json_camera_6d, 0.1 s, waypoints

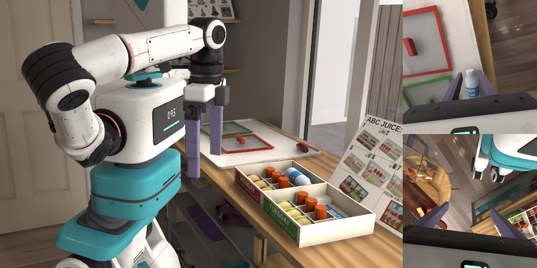R 9 54 837, 0 96 29, 34 -27 90, 128. L -29 -45 1887, 0 96 29, -96 8 -27, 46. Base. Camera 1394, 0 -96 -29
{"right": {"position": [0.009, 0.054, 0.837], "rotation": [-0.939, -0.103, 0.329, 0.345, -0.273, 0.898], "gripper": 0.128}, "left": {"position": [-0.029, -0.045, 1.887], "rotation": [0.281, 0.281, -0.917, -0.960, 0.079, -0.270], "gripper": 0.046}, "base": [0.000, 0.000, 0.000]}

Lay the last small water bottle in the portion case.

{"right": {"position": [0.009, 0.054, 0.837], "rotation": [-0.939, -0.103, 0.329, 0.345, -0.273, 0.898], "gripper": 0.128}, "left": {"position": [-0.029, -0.039, 1.891], "rotation": [0.282, 0.281, -0.917, -0.960, 0.080, -0.270], "gripper": 0.046}, "base": [0.000, 0.000, 0.000]}
